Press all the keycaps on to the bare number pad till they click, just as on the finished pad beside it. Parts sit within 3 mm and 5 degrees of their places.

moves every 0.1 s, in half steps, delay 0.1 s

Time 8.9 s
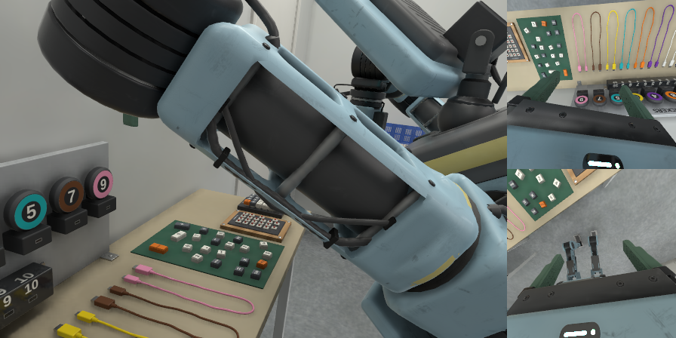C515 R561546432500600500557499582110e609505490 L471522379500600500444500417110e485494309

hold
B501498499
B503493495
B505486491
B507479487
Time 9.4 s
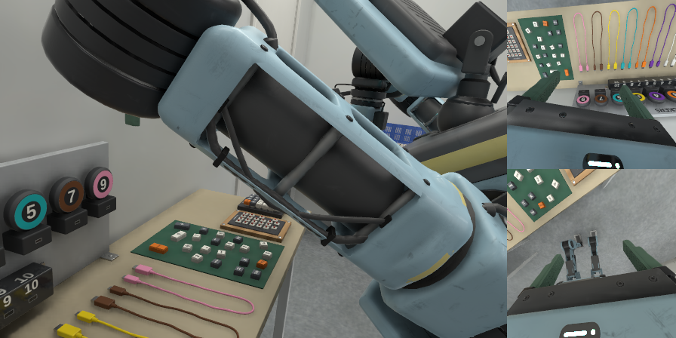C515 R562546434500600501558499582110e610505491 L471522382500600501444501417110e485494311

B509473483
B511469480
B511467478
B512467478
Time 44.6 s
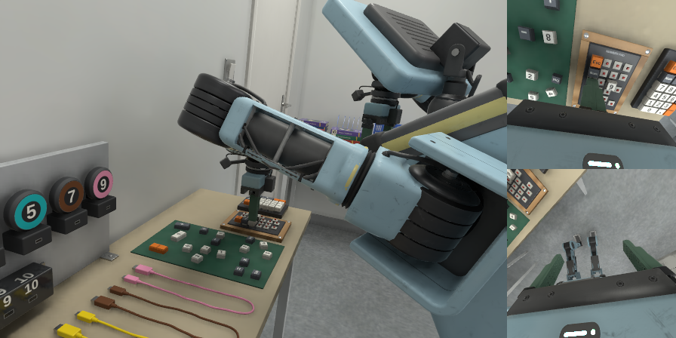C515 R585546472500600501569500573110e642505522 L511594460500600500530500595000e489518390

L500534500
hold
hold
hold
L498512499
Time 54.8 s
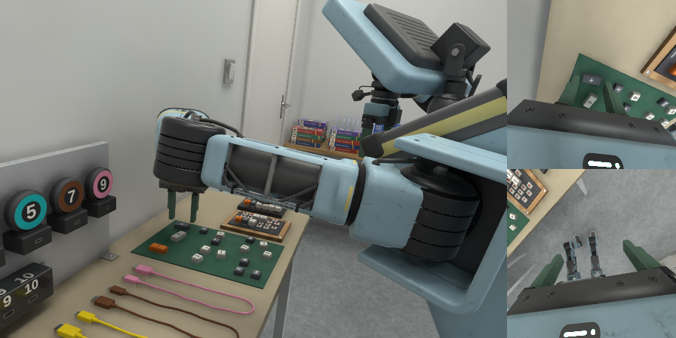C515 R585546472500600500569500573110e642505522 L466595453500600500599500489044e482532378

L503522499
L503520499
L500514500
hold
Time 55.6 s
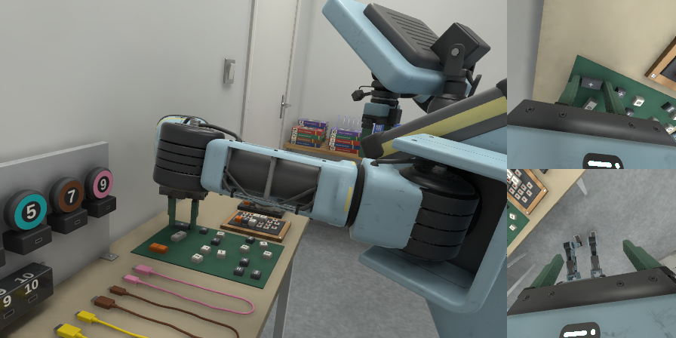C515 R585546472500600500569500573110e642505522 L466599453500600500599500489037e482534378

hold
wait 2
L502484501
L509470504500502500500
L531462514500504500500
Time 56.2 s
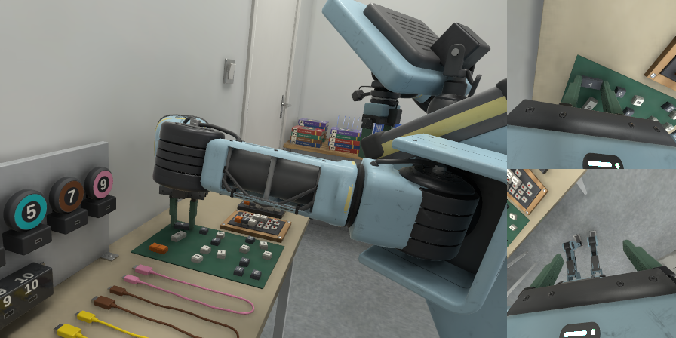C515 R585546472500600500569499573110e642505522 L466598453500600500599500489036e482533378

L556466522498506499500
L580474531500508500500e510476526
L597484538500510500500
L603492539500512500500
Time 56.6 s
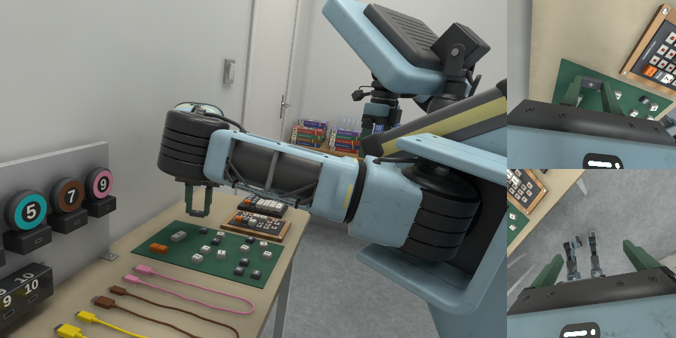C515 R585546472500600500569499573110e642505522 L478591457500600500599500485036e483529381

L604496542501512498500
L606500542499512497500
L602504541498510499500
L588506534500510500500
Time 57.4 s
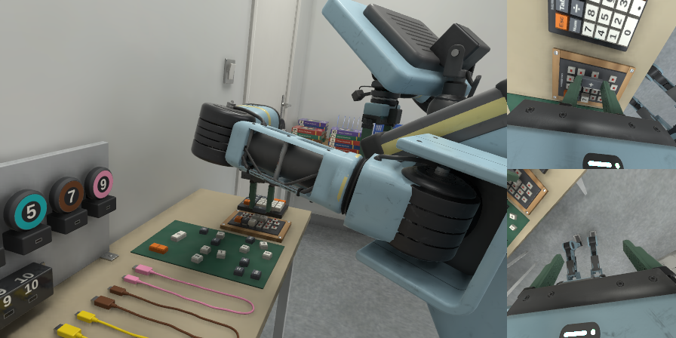C515 R585546472500600500569499573110e641505522 L516591473500600499596500471036e492528400

hold
hold
L498500499
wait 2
L500510500
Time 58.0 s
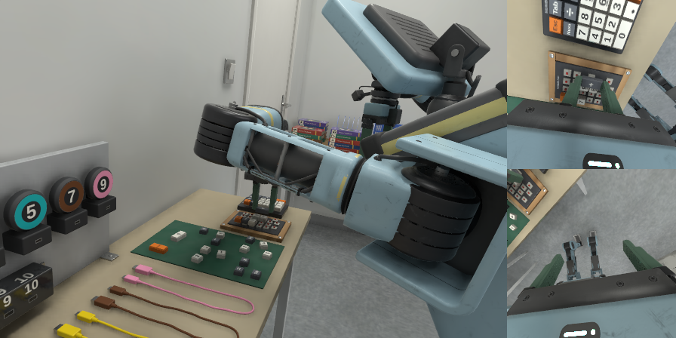C515 R585546472500600500569500573110e642505522 L517591473500600499595500470036e493528401

L498518499
L500518500
L500512500502500501500
hold
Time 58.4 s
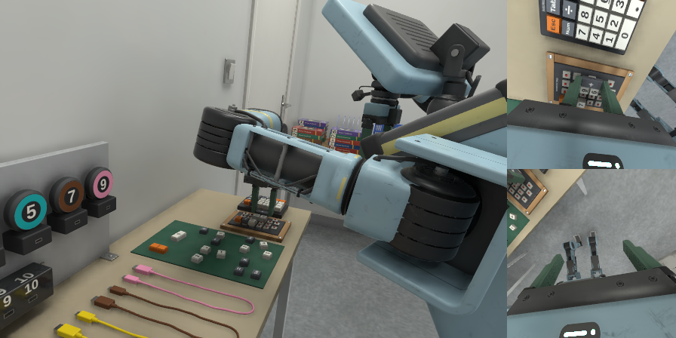C515 R585546472500600500569500573110e642505522 L517594473500600499595500470036e493530401

hold
hold
L500500500500500500510
L500500500500500500507
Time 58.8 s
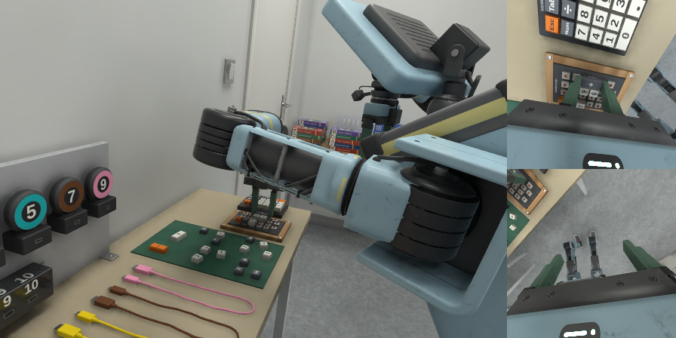C515 R585546472500600500569500573110e642505522 L517595473500600500595500470036e493530401

hold
hold
L500496500
L500486500e502488501
L500484500e502486501
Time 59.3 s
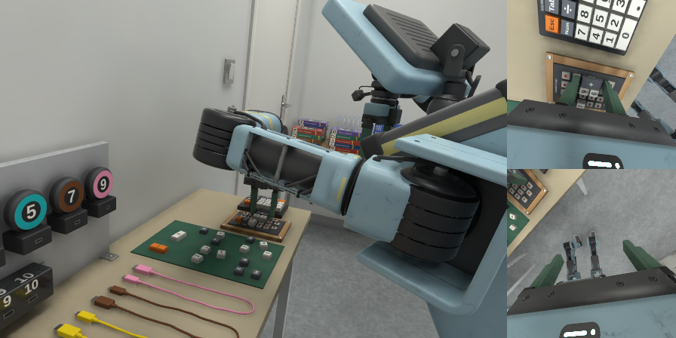C515 R585546472500600500569500573110e642505522 L517595473500600500595500470043e493530401

Le502490501
hold
hold
hold
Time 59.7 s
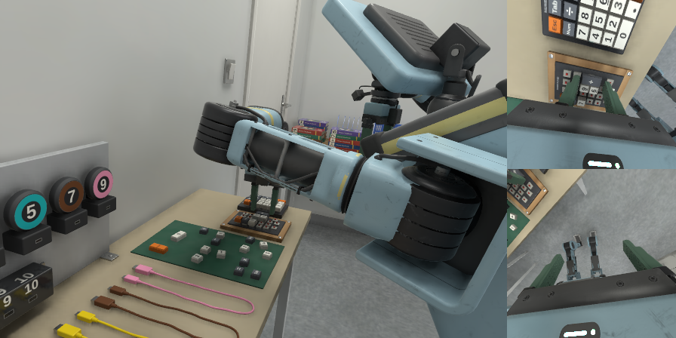C515 R585546472500600501569500573110e642505522 L517592473500600500595500470043e493528401

hold
L500498500500500500460
L500498500500500500460
L500500500500500500463
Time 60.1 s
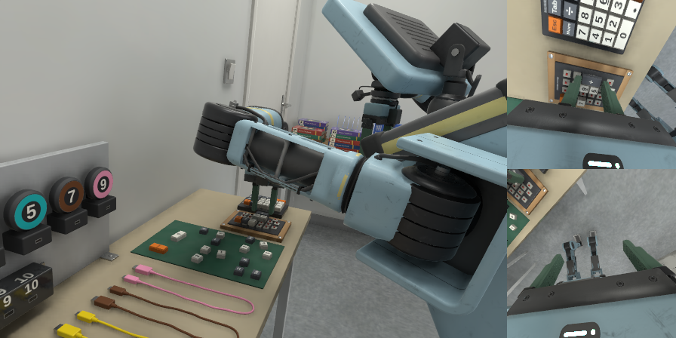C515 R585546472500600500569499573110e642505522 L517592473500600500595500470030e493528401

hold
hold
hold
L500502500
L500510500
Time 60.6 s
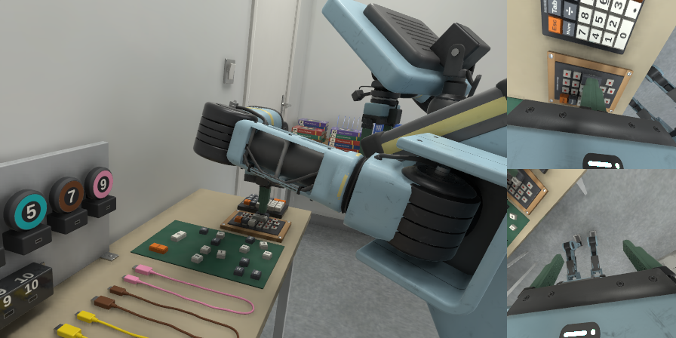C515 R585546472500600500569500573110e642505522 L517592473500600500595500470000e493528401

L500520500
L500524500
L500534500
L500536500
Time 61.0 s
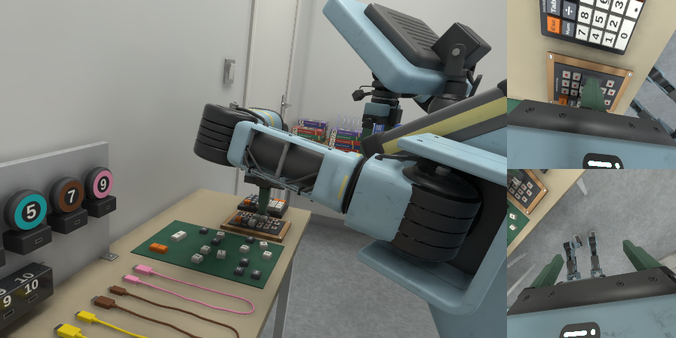C515 R585546472500600501569499573110e642505522 L517594473499600501595501470000e493529401

hold
hold
L500512500
L497494497498502499525
L482484486498514499500
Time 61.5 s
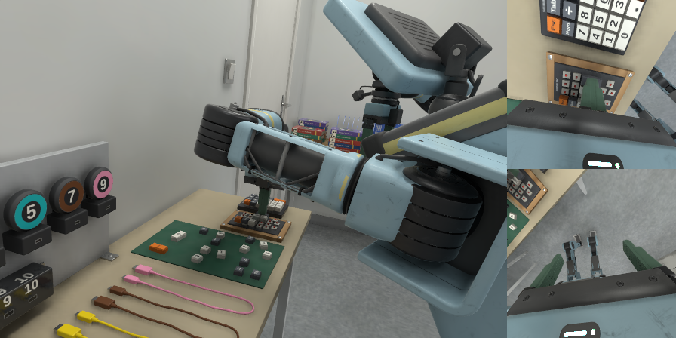C515 R585546472500600501569499573110e642505522 L517594473499600500595501470000e493529401

L462480468500530500500
L437486444501550498500
L414490427501566498500
L402496415500576500500
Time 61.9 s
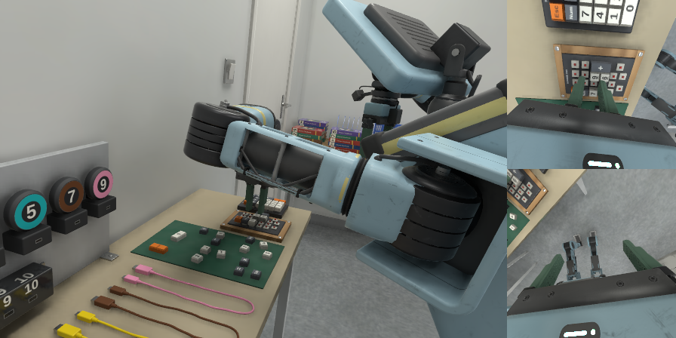C515 R585546472500600500569500573110e642505522 L509591466500600500587500450025e488528393

L397498411500582500500e464502399
L396500408500584500500e472504400
L395500410500584500500e480504402
L399502412500582500500
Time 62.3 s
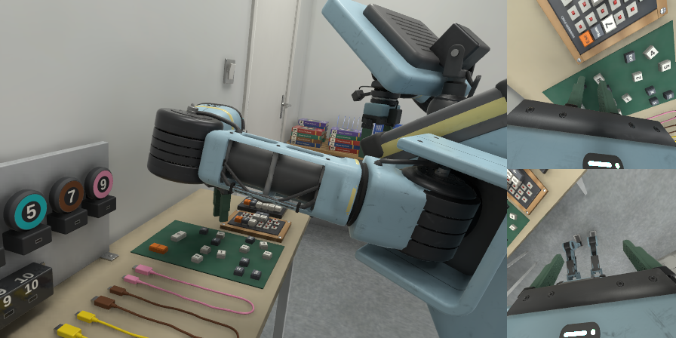C515 R585546472500600500569500573110e642505522 L487590447500600500544500410025e480529371

L402504415499578502500
L415514425497568501500
L428518440500558500500
L452520459500540500500
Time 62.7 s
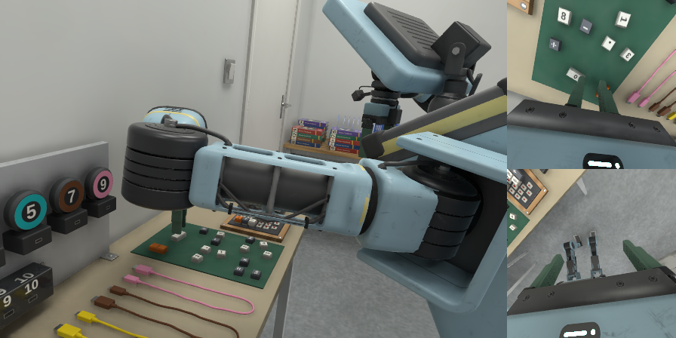C515 R585546472500600500569500573110e642505522 L466591429500600500488500401025e478531353

L473516477499522502500
L489510491499510502500
hold
hold
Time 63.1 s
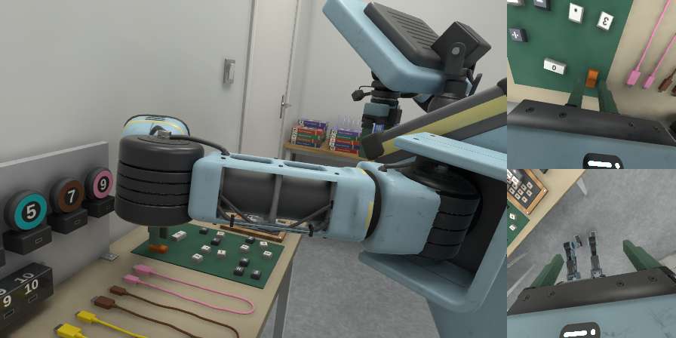C515 R585546472500600500569500573110e642505522 L459595422500600500468500405025e478534348

hold
L502510501
L502520501
L502522501
L500514500
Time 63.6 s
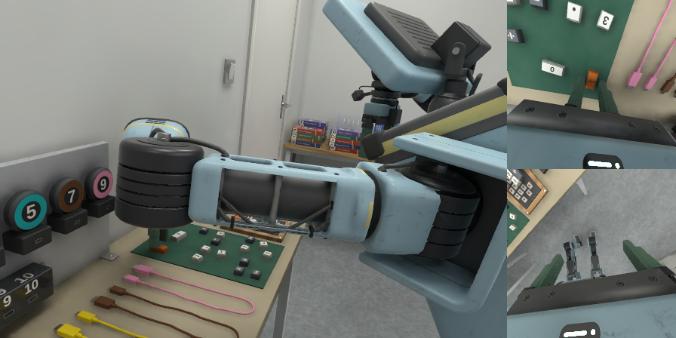C515 R585546472500600500569500573110e642505522 L459597422500600500468500405025e478535348

L500508500
hold
hold
L500500500500498500475
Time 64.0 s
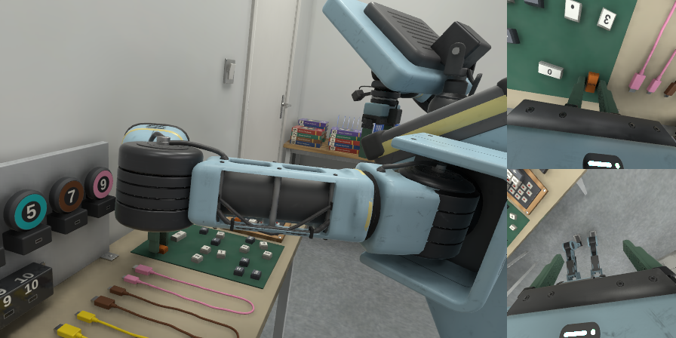C515 R585546472500600500569500573110e642505522 L459599422500600500468500405025e478535348

hold
hold
hold
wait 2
L504484502
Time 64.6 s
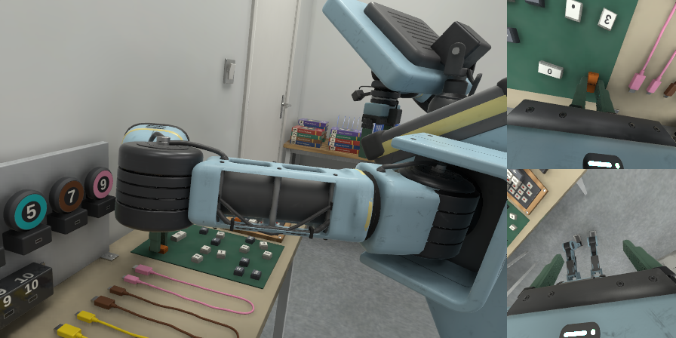C515 R585546472500600500569500573110e642505522 L459599422500600500469500405017e478535348

L510468507
L533462523e500478515
L559464544e500474535
L584472561
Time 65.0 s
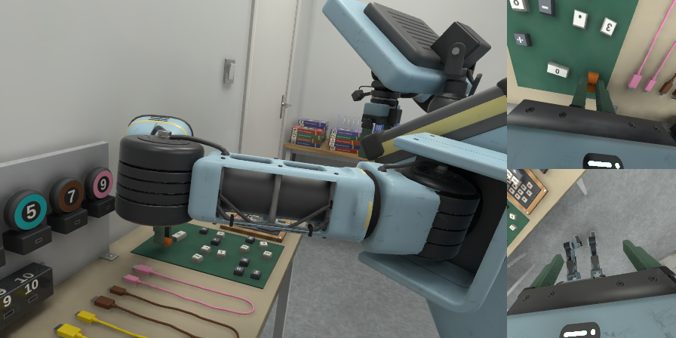C515 R585546472500600500569499573110e642505522 L463594425500600500469500405017e478533350

L603482574
L614494579
L613500580
L613500580e519492596
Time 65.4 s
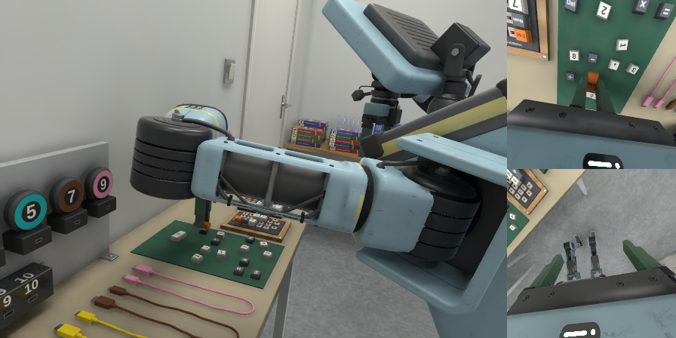C515 R585546472500600500569499573110e642505522 L484590440499600500469499405017e479530364

L613500580501498498500e527486597
L614500579
L609500579
L594506565
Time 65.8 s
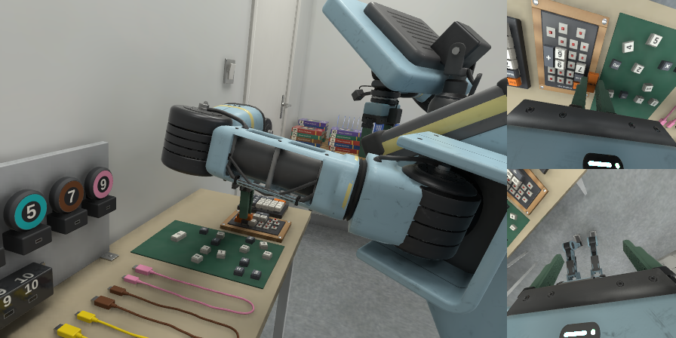C515 R585546472500600501569499573110e642504522 L508589458500600500470500405017e485528385

L575508553
L548508534
L527506518
L509502508
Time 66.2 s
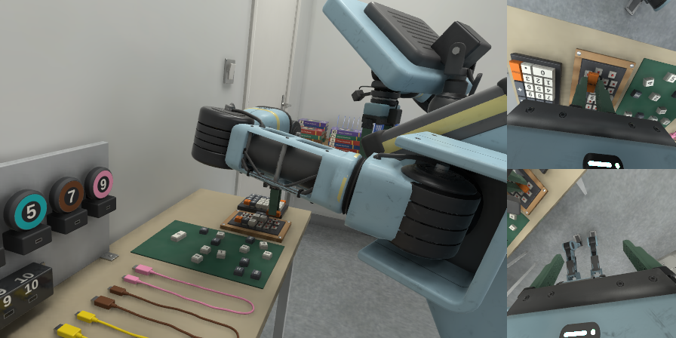C515 R585546472500600500569499573110e642504522 L525591469500600500470500405017e493529400

hold
L500500500
hold
L500502500
L498510499
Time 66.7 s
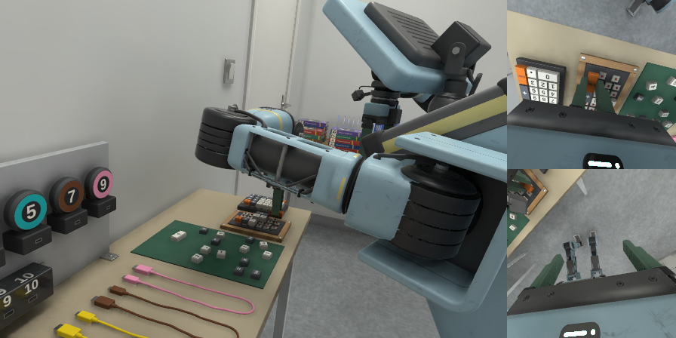C515 R585546472500600500569500573110e642504522 L526591470500600500470500405017e493530401

L499518497
L501518498
L500512500
hold
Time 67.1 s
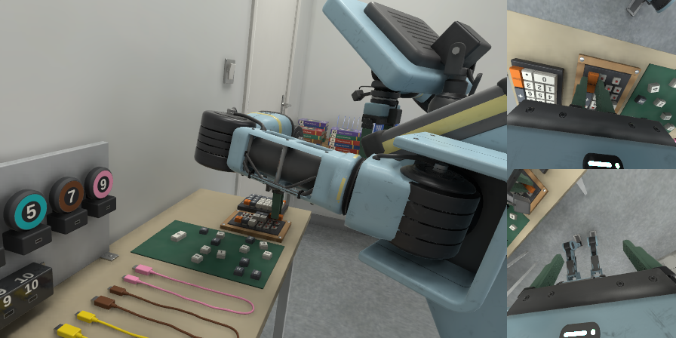C515 R585546472500600500569500573110e642505522 L526594470500600500470500405017e493531401

hold
hold
L500500500500500500510
L500500500500500500507
hold
